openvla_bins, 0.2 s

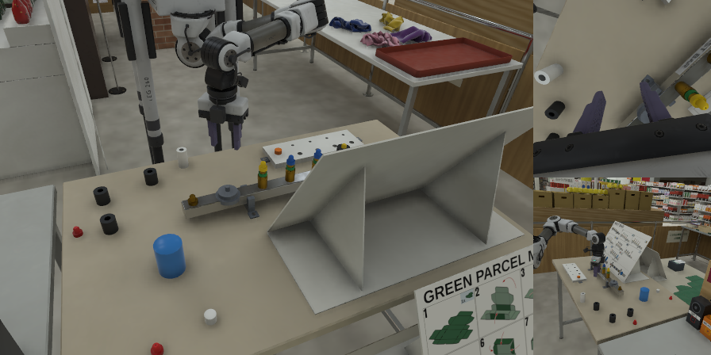R -104 -89 961, -1 80 60, 96 17 -22, 51. Base. Camera 1482, 2 -80 -60

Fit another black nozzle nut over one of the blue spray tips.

92 133 130 129 87 98 119 128 128 128
